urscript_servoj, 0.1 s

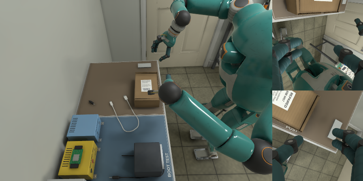R joints 86 56 -56 125 -116 100 -40, 477 -131 177, 44 -4 -90, 46 -84 27, 53, tips 0 -36 146, 12 34 147, -12 35 147. L joints 63 64 -31 101 -64 82 -46, 450 147 191, -15 -68 -71, 3 -73 69, 59, tips 0 39 145, 12 -38 147, -12 -38 146. Torso joints 452. Base. Camera 573 642 763, 4 -65 -76, -100 0 -5
servoj([1.4990, 0.9701, -0.9722, 2.1747, -2.0249, 1.7435, -0.6982]) # right
rq_move(148) # right
set_thumb([0.000, -0.036, 0.146]) # right
set_index([0.012, 0.034, 0.147]) # right
set_middle([-0.012, 0.035, 0.147]) # right
servoj([1.0952, 1.1220, -0.5479, 1.7571, -1.1148, 1.4346, -0.8051]) # left
rq_move(135) # left
set_thumb([0.000, 0.039, 0.145]) # left
set_index([0.012, -0.038, 0.147]) # left
set_middle([-0.012, -0.038, 0.146]) # left
set_torso([0.452])
set_base([0.000, 0.000, 0.0000])

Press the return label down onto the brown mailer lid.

servoj([1.5078, 0.9156, -1.0003, 2.1351, -2.0572, 1.7424, -0.6872]) # right
rq_move(190) # right
set_thumb([0.000, -0.023, 0.146]) # right
set_index([0.012, 0.022, 0.147]) # right
set_middle([-0.012, 0.022, 0.147]) # right
rq_move(134) # left
set_thumb([0.000, 0.039, 0.146]) # left
